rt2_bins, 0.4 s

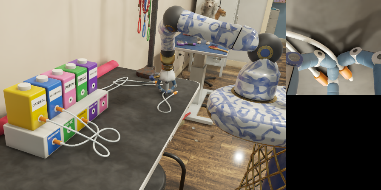R 312 -441 0, -8 -8 -99, -10 -99 9, 1, tips 0 -3 130, 11 9 130, -8 4 129. Base. Camera 529 910 582, -6 -91 -40, -100 4 7

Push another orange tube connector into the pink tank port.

0 128 128 153 128 128 128 255 128 119 138 138 134 142 118 134 142 128 128 128
